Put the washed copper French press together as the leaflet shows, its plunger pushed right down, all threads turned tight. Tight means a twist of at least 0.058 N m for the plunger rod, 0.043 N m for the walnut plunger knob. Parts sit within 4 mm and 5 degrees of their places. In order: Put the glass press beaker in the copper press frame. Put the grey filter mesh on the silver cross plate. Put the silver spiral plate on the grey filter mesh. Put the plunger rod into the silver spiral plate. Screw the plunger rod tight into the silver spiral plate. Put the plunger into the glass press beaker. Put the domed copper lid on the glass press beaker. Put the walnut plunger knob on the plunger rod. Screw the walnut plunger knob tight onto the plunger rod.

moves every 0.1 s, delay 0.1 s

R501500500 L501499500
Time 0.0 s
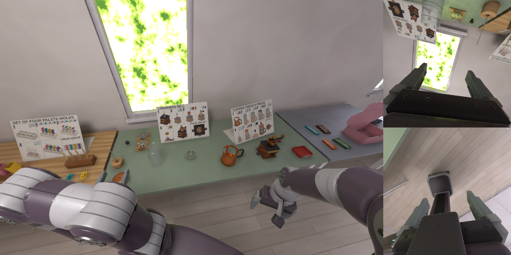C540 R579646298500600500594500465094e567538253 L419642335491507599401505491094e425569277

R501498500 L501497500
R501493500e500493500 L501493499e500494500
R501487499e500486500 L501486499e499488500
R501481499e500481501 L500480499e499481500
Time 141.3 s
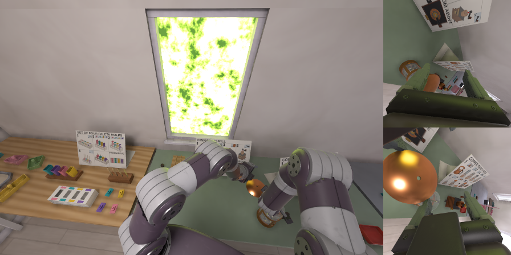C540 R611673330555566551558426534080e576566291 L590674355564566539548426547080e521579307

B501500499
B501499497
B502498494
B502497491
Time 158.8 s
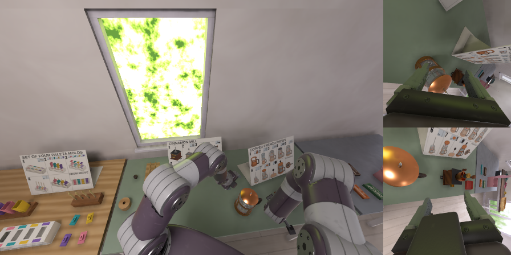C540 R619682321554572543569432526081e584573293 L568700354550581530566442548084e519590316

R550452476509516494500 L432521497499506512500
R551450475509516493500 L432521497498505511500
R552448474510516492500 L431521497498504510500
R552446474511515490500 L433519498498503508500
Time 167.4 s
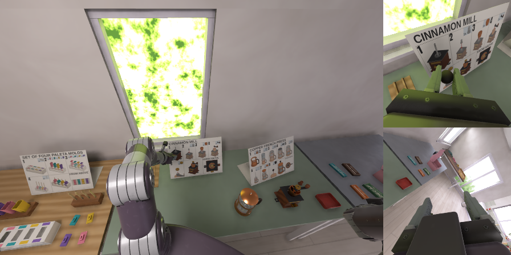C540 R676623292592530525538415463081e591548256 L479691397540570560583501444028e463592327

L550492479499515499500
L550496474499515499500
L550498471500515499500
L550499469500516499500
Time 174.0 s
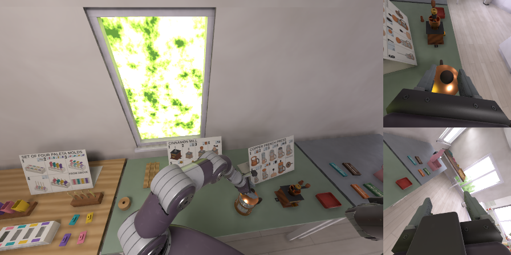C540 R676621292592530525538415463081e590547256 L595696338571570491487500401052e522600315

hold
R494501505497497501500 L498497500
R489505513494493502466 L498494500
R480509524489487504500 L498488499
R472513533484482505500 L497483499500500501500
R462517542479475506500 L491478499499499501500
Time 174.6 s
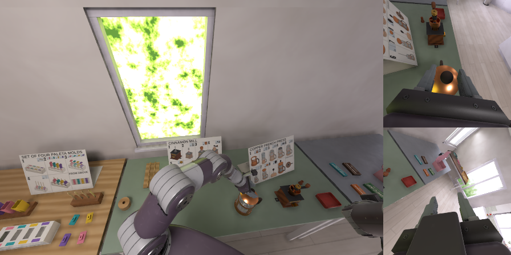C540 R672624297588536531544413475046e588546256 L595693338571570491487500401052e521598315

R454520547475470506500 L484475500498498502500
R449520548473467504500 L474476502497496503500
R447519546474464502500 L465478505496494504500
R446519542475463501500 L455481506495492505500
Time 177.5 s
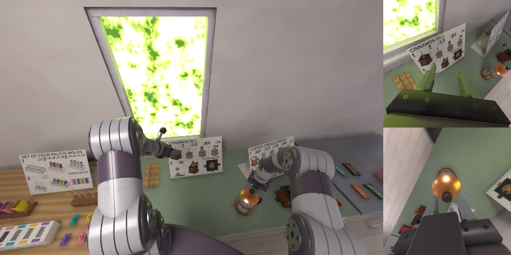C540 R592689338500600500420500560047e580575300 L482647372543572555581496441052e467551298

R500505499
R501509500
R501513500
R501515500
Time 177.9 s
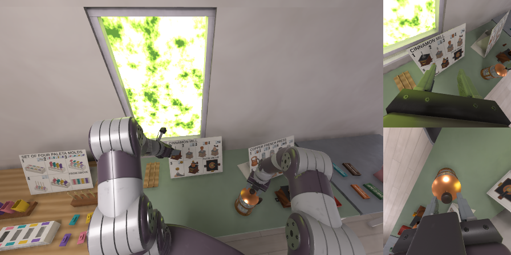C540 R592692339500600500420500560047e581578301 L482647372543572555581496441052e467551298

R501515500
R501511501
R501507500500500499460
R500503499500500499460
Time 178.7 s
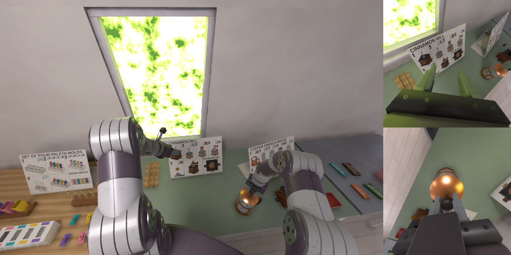C540 R593699339500600500421500561028e582583304 L482647372543572555581496441052e467551298

R500500499500548500500
R500500499500558500500
R500500499500561500500
R500500499500561500500
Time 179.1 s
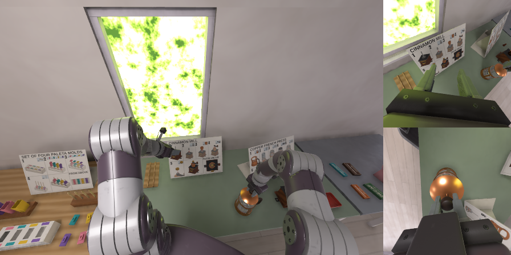C540 R593699339500600500466500594028e582583304 L482647372543572555581496441052e467551298

R499500499500561500500
R499500499500560500500
R500500498500561500500
R500500499500561500500
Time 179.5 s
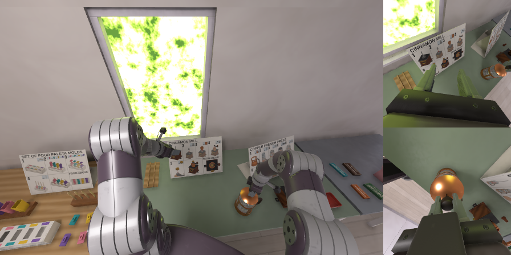C540 R593699339500600500551500586028e582583303 L482647373543572555581496441052e467551298

R500500499500560500500
R500500499500560500500
R500500499500561500500
R500500499500561500500
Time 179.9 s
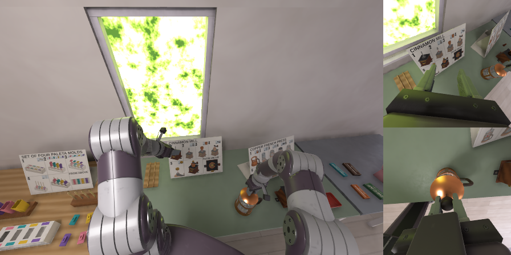C540 R593699339501600500599499514028e582583303 L482647373543572555581496441052e467551298

R500500499500561500500
R500500499500560500500
R500500499500560500500
R500500499501561500500
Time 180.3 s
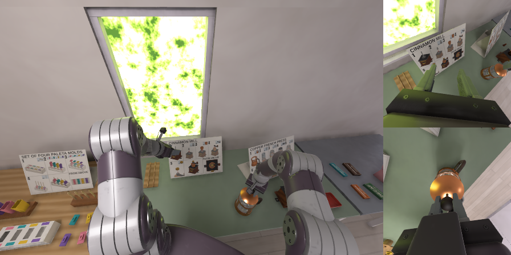C540 R593699339501600499565499424028e581583303 L482647373543572555581496441052e467551298

R500500499501561500500
R500500499501561500500
R500500500500560500500
R500500500500560500500
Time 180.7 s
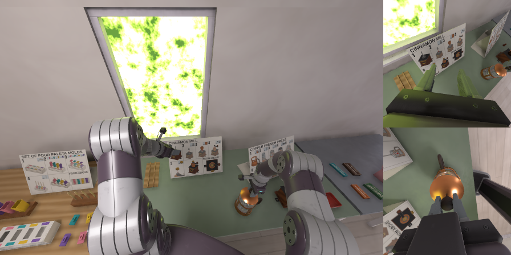C540 R593699339500600500482500402028e582583303 L482647373543572555581496441052e467551298

R500500499500561500500
R500500499501561499500
R500500499501557499500
R500500499500536500500
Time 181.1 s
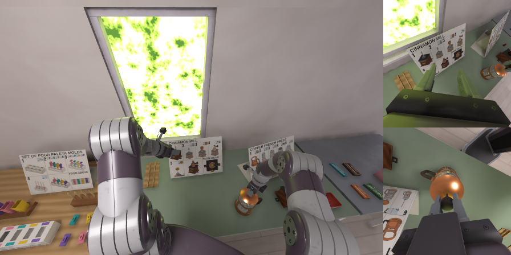C540 R593699339500600500412500452028e581583303 L482647372543572555581496441052e467551298

R500500499500513500500
hold
hold
R500499499500475500510
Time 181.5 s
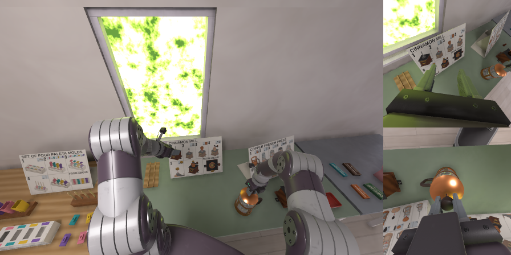C540 R593699339500600500404500472028e581583303 L482647372543572555581496441052e467551298

R500499499500450500500
R500499499501440500500
R500499499501440501500
R501499499500439500500
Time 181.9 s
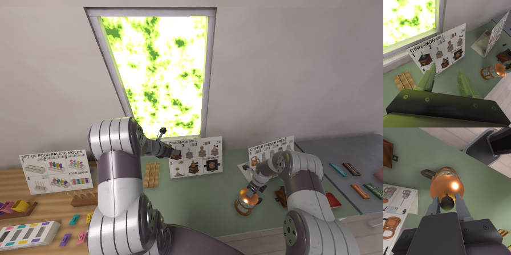C540 R593699339500600500443501418038e581583303 L482647372543572555581496441052e467551298

R501499499500439500500
R500499499500439500500
R500499499500439500500
R500499499500439500500
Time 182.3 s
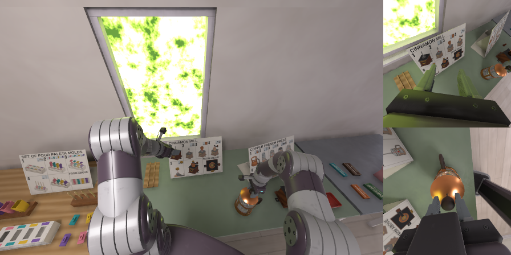C540 R593699339500600500528500404038e581583303 L482647372543572555581496441052e467551298

R500499498500440500500
R500499498500439500500
R500499499500439500500
R500499499500440500500
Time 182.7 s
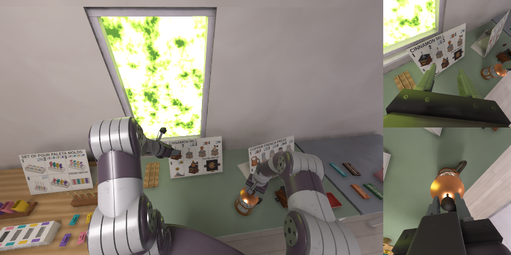C540 R593699339500600500593500462038e581583303 L482647372543572555581496441052e467551298

R500500499500439500500
R500500499500440500500
R500499498500440500500
R500499498500440500500
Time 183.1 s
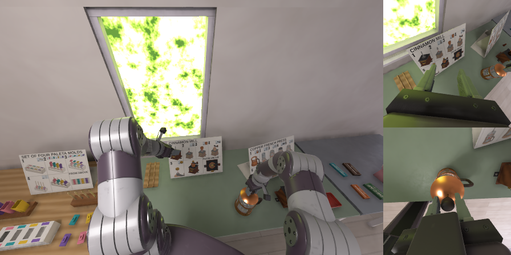C540 R593699339500600500588500548038e581583303 L482647372543572555581496441052e467551298

R500499499500439500500
R500500499500439500500
R500499499501439500500
R500499499501439500500
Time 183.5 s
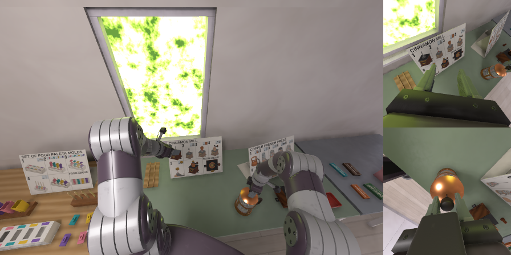C540 R593699339500600500518500598038e581583303 L482647372543572555581496441052e467551298

R501499499500439500500
R500499498500439500500
R500499498500448500462
R500499499500489500500
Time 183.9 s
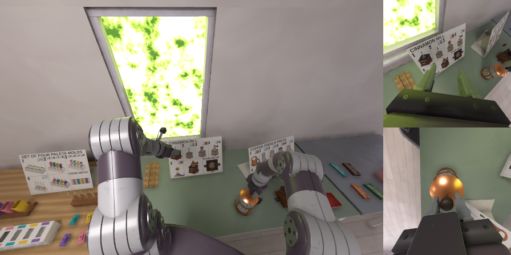C540 R593699339500600500436500577034e581583303 L482647372543572555581496441052e467551298

R500500499500533500500
R500500499500556500500
R500500499500561500500
R500500499500561500500
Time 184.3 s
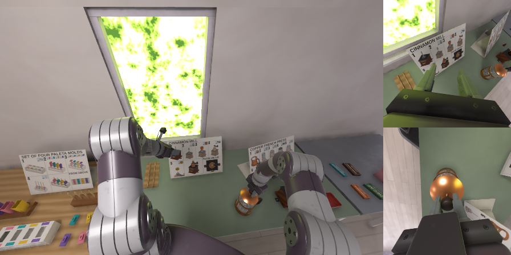C540 R593699339500600500476500597028e581583303 L482647372543572555581496441052e467551298

R500501499500561500500
R500501499500561500500
R500501499500561500500
R500501499500561500500
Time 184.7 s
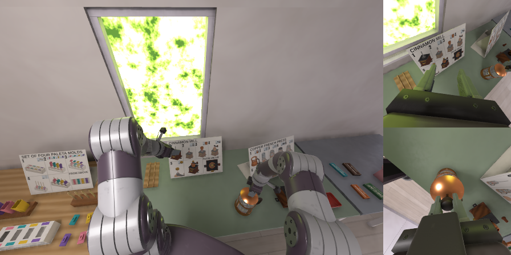C540 R593699339500600500551500586028e581583303 L482647373543572555581496441052e467551298

R500501499500561500500
R500501499500561500500
R500501499500560501500
R500501499500560501500
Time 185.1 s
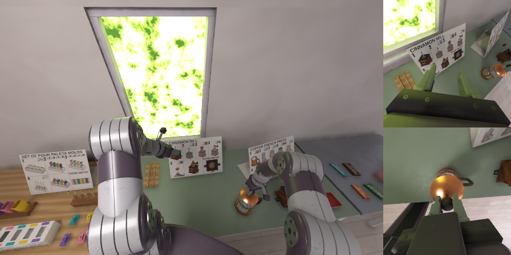C540 R593699339501600500600499503028e581583303 L482647373543572555581496441052e467551299

R500501499500561500500
R499501499500561500500
R499501499500561501500
R500501499500561501500
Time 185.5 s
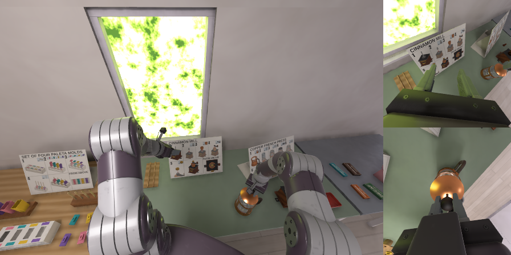C540 R593699339501600500565499424028e581583303 L482647373543572555581496441052e467551299

R500501499500560500500
R500501499500561500500
R500501499501561500500
R500501499501561500500
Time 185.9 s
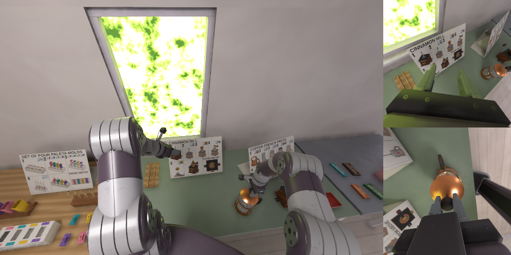C540 R593699339500600500482500402028e582583303 L482647373543572555581496441052e467551298

R500501499500560500500
R500501499500560500500
R500501499500557500500
R500501499500537500500
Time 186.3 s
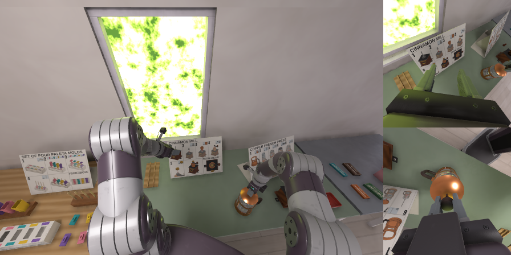C540 R593699339500600500413500451028e582583303 L482647373543572555581496441052e467551299

hold
R500501499500502500500
hold
hold
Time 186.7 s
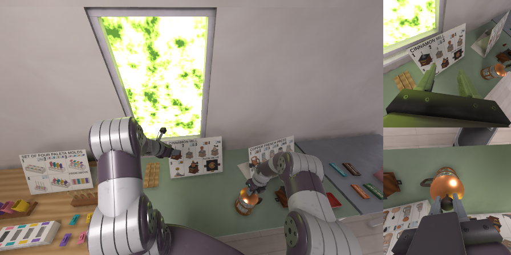C540 R593699339500600500404500472028e582583303 L482647373543572555581496441052e467551299

R499501499500475500510e500499504 Le500500499
R499500500500450500500
R499500500500439500500
R500499499500439500500
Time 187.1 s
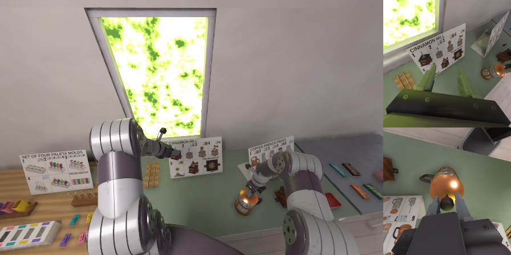C540 R593700340500600500426500432038e581584304 L482647372543572555581496441052e467552298

R500498498500439500500
R500499498500440501500
R500499498500440501500
R500499499500439500500
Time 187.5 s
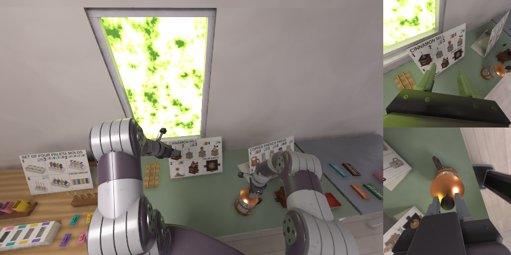C540 R592700339500600500495500400038e581584303 L482647372543572555581496441052e467552298

R500499499500439500500
R500500499500439500500
R500500499500439501500
R500499499500439501500
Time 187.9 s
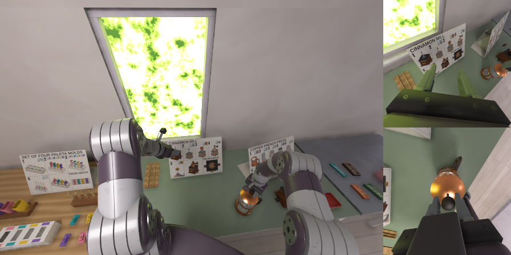C540 R592700339500600500575500434038e581584303 L482647372543572555581496441052e467552298

R500499499500440500500
R500499498500440500500
R500499499500439500500
R501499499501439500500
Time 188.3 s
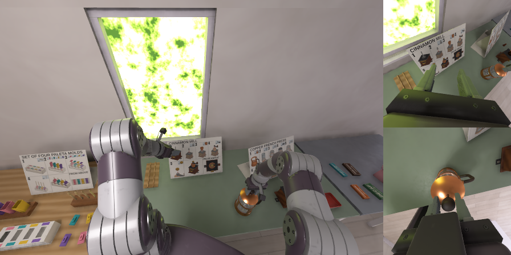C540 R592700339500600500596500527038e581584303 L482647372543572555581496441052e467552298

R500499499501439500500
R500499499500440500500
R500499499500439500500
R500499499500439500500
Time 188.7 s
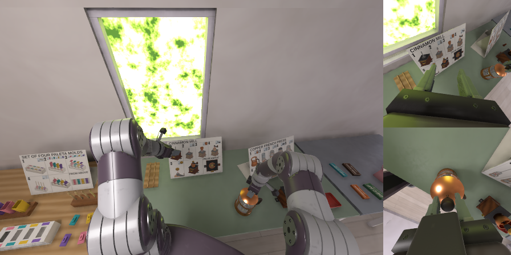C540 R592700339500600500540500592038e581584303 L482647372543572555581496441052e467552298

R500499499500439500500
R500499499500440500500
R500500499501440500500
R500499499501447500462
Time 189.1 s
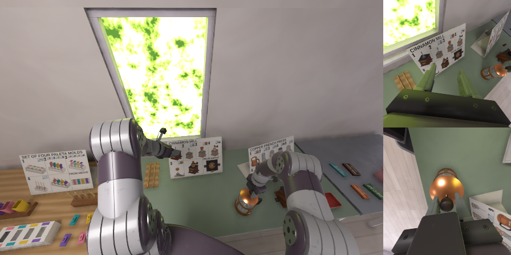C540 R592700339500600500454501589038e581584303 L482647372543572555581496441052e467552298

R501499498500488500500
R500499498500533500500
R500499499500556500500
R500500499500561500500
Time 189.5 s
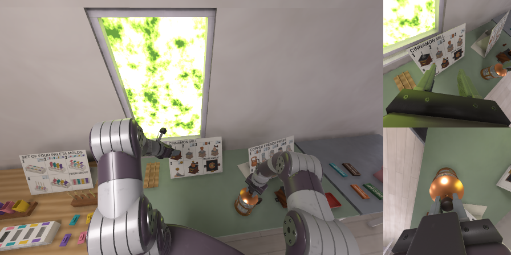C540 R592700339500600500445500584028e581584303 L482647372543572555581496441052e467552298

R500500499500561500500
R500500498500561500500
R500500498500561500500
R500500498499561501500
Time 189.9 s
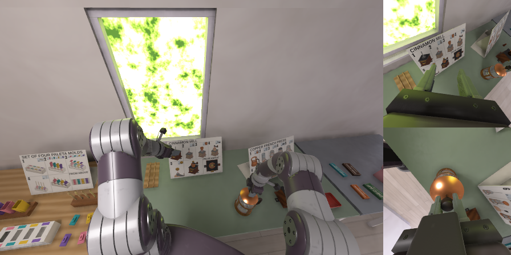C540 R593700340501600501531499595028e581584303 L482647372543572555581496441052e467552298

R499500499499560501500
R499500498500560501500
R499500498500561501500
R499500498500561501500
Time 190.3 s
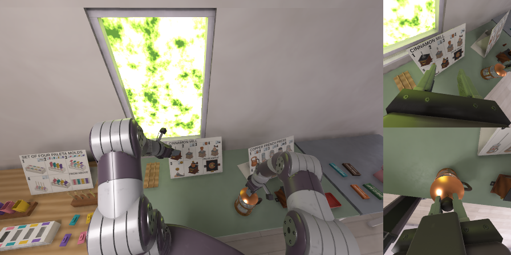C540 R593700339501600501597499525028e581584303 L482647372543572555581496441052e467552298

R499500499499561501500
R499500499500561501500
R499500499500561501500
R499500499501560501500
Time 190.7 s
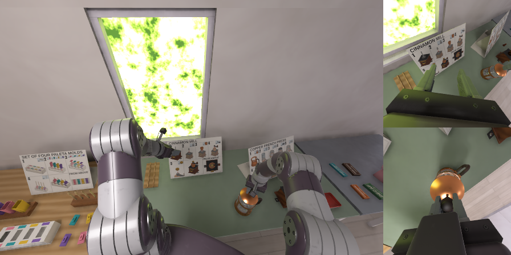C540 R593700339501600500586499449028e581584303 L482647372543572555581496441052e467552298

R500501499501561500500
R500501500501561500500
R499500500500561500500
R499501499500561500500
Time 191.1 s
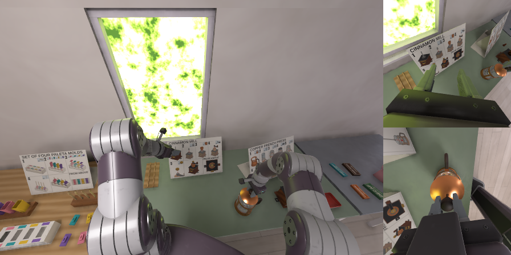C540 R593700339501600500515500401028e581584303 L482647373543572555581496441052e467552298

R500501499501561500500
R500501499501561500500
R499501500500560500500
R499501500500556500500
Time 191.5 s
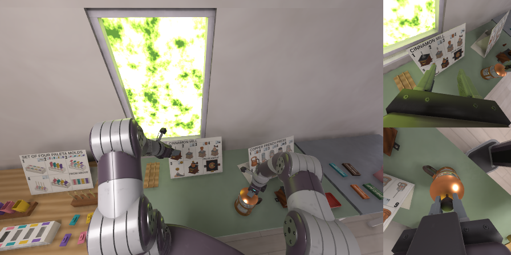C540 R593700339500600500425500434028e581584303 L482647373543572555581496441052e467552298

R499501499500537500500
hold
hold
hold
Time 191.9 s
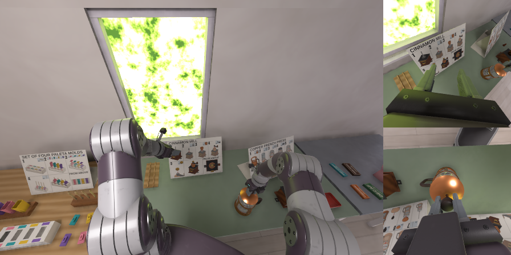C540 R592700340500600500404500472028e581584303 L482647373543572555581496441052e467552298

R500500500500475500510
R500500500500450501500
R500499500500439501500
R500498499501439500500
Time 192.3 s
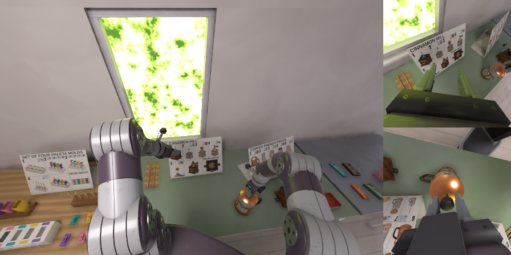C540 R592700340500600500419500441038e581585303 L482647373543572555581496441052e467552298

R500499498501440500500
R500499498500439500500
R500499499500439500500
R500499499500439501500
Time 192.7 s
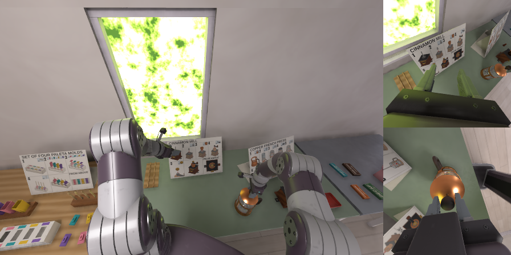C540 R592700339500600500507500400038e581584303 L482647372543572555581496441052e467552298

R500500499500439501500
R501500499500440500500
R501499499500439500500
R500499499500439500500
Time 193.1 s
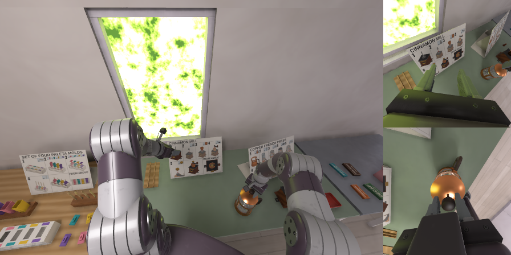C540 R593700339500600500581500442038e581584303 L482647372543572555581496441052e467552298

R500499498501439500500
R500499498501440500500
R500499499500440500500
R500500499500439500500
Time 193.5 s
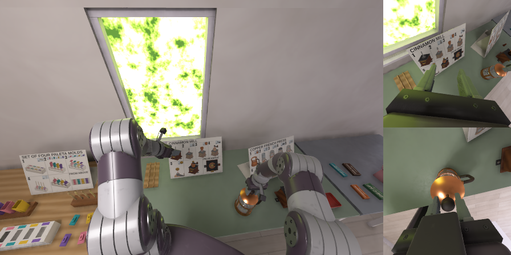C540 R593700339500600500596500527038e581584303 L482647372543572555581496441052e467552298

R500500499500439500500
R500499499500439500500
R500499499500439500500
R500499498501439500500
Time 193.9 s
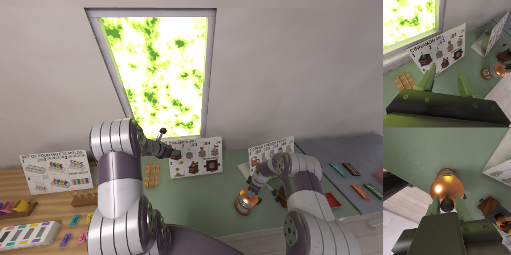C540 R592700339500600500550500587038e581585303 L482647372543572555581496441052e467552298

R500499498501439500500
R500499499500439500500
R500499499500440500500
R500499499500448500462
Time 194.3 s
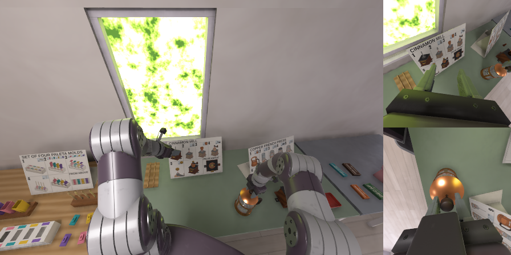C540 R592700340500600500453500588038e581585303 L482647372543572555581496441052e467552298

R500499499500489500500
R500500499500533500500
R500500499500556500500
R500500499500561500500
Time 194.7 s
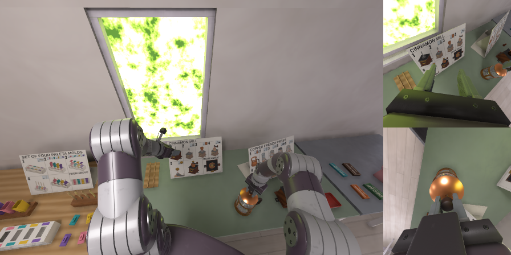C540 R592700340500600500455500589028e581585303 L482647372543572555581496441052e467552298

R500500499500561500500
R500501499500561500500
R500501499500561500500
R500501498500561500500
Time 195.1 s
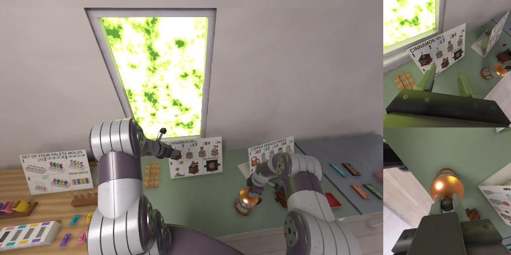C540 R593700340500600500542500591028e581585303 L482647373543572555581496441052e467552298

R500501498499561500500
R500501499499560501500
R499501499500560501500
R499501499500561500500
